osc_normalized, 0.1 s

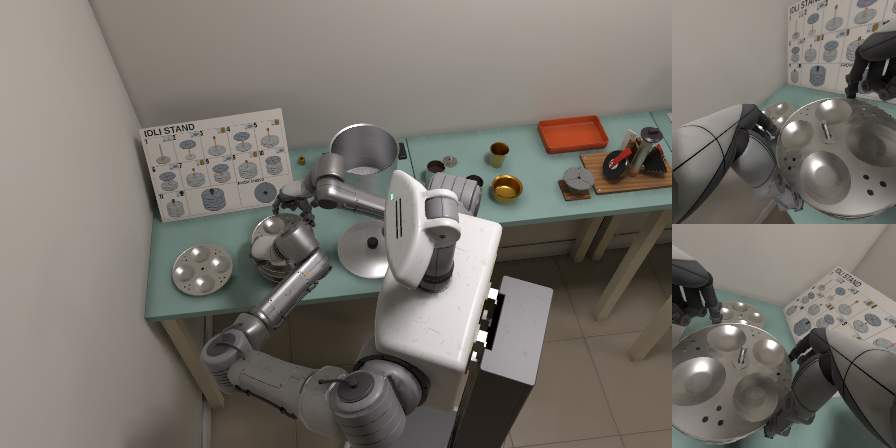R 523 -361 121, 1 17 -99, 100 -5 0, 67, tips 9 -6 134, 13 107 134, 7 47 76, -11 44 67. L 522 -217 120, 1 -17 -99, -100 -7 0, 63, tips 10 3 134, 14 -105 136, 7 -47 76, -11 -44 68. Base. Camera -28 572 1564, 24 -54 -81, -94 -35 -5

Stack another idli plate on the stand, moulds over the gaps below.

[0.000, -0.009, -0.007, 0.000, 0.000, 0.000, -0.26, 0.003, -0.013, 0.000, -0.006, 0.015, -0.003, 0.000, 0.000, 0.000, 0.000, 0.000, 0.000, 0.000, 0.007, -0.008, 0.000, 0.000, 0.000, -0.17, 0.000, 0.015, 0.000, -0.001, -0.013, -0.003, 0.000, 0.000, 0.012, 0.000, 0.002, 0.009, 0.000, 0.000, 0.000]
